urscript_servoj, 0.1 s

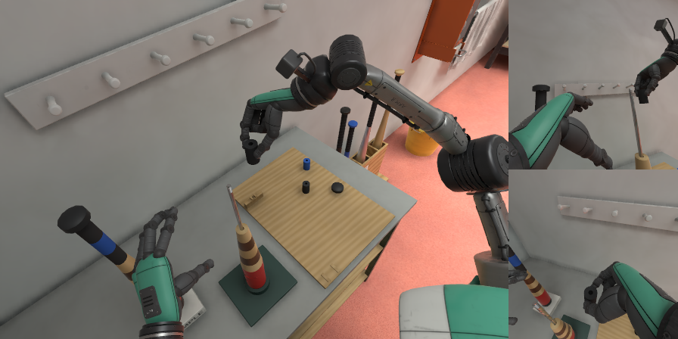R joints 144 26 -82 62 -74 80 -124, 588 -30 476, -2 55 -84, 100 2 -1, 11, tips 16 29 124, 16 64 125, 7 45 63, -10 43 56, -22 42 50. L joints 80 75 -31 124 70 -31 60, 542 161 412, 55 -71 -44, -66 -5 -75, 96, tips 15 12 123, 21 -106 124, 4 -106 125, -13 -107 122, -28 -104 102. Torso joints 142. Base. Camera 265 175 839, 57 -35 -75, -63 -77 -11
servoj([2.5208, 0.4468, -1.4248, 1.0903, -1.2870, 1.3978, -2.1574]) # right
rq_move(226) # right
set_thumb([0.016, 0.029, 0.124]) # right
set_index([0.016, 0.064, 0.125]) # right
set_middle([0.007, 0.045, 0.063]) # right
set_ring([-0.010, 0.043, 0.056]) # right
set_little([-0.022, 0.042, 0.050]) # right
servoj([1.4017, 1.3112, -0.5426, 2.1713, 1.2185, -0.5389, 1.0497]) # left
rq_move(0) # left
set_thumb([0.015, 0.012, 0.123]) # left
set_index([0.021, -0.106, 0.124]) # left
set_middle([0.004, -0.106, 0.125]) # left
set_ring([-0.013, -0.107, 0.122]) # left
set_little([-0.028, -0.104, 0.102]) # left
set_torso([0.142])
set_base([0.000, 0.000, 0.0000])

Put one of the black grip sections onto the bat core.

servoj([2.5873, 0.2839, -1.4066, 0.8994, -1.2818, 1.4518, -2.1602]) # right
rq_move(255) # right
set_thumb([0.018, 0.049, 0.118]) # right
set_index([0.019, 0.044, 0.118]) # right
set_ring([-0.010, 0.043, 0.055]) # right
set_little([-0.021, 0.042, 0.050]) # right
servoj([1.4016, 1.3118, -0.5424, 2.1713, 1.2201, -0.5381, 1.0488]) # left
set_base([0.000, 0.000, 0.0001])
